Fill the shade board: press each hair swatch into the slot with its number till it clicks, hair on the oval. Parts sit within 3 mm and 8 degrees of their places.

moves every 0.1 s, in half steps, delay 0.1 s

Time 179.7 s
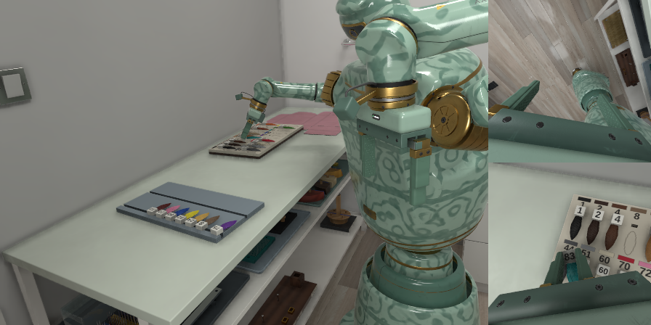C519 R492604629452587504509501600022e588566610 L550562382503600500474501597110e617500361

R569500611501526499500e534502490
R571498609501526499500e527496491
R571498609501526499500e517496495
R574498609500526500500e511494497
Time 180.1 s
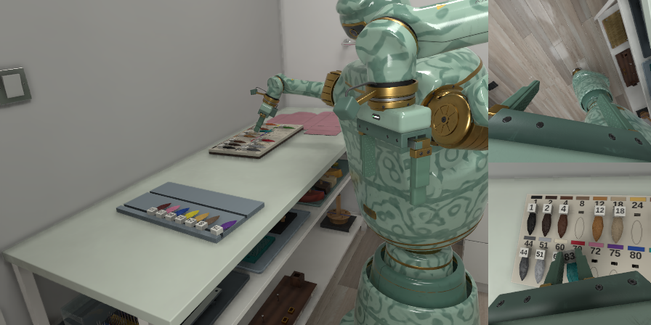C519 R508603652454588513527500596022e594566608 L550562382503600500474501597110e617500361

R569498608500526500500e504494499
R569496608501526499500e494492503
R568500604501524499500e489486505
R561504594503522500500e483490508
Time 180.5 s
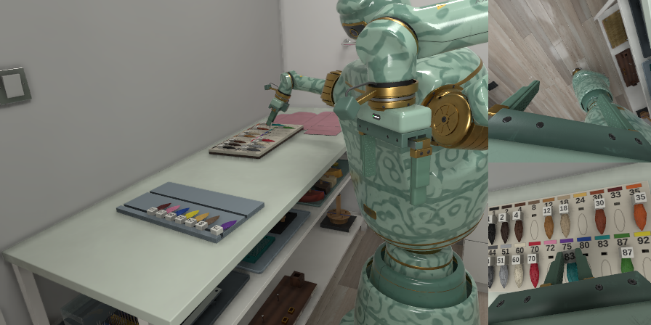C519 R523603674457588520544501590022e593564609 L550562382503600500474501597110e617500361

R546514572503518500500
R524522540
R509520519501504499500
R501510504
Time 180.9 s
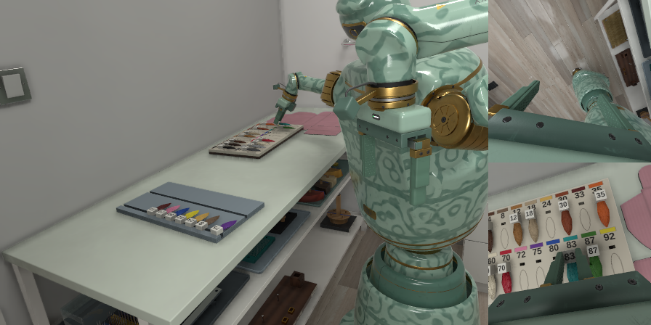C519 R530607685459588525551500586022e590564609 L550562382503600500474501597110e617500361

R500502500
hold
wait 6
R499498499
hold
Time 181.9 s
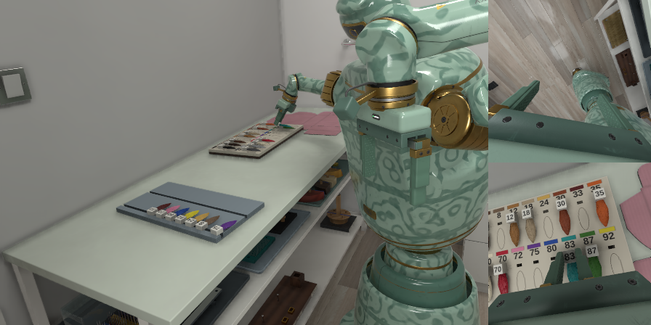C519 R530607684459588525551500586022e590564609 L550562382503600500474501597110e617500361

hold
hold
R500506500501502499500
R499514501
R499516501501502499500
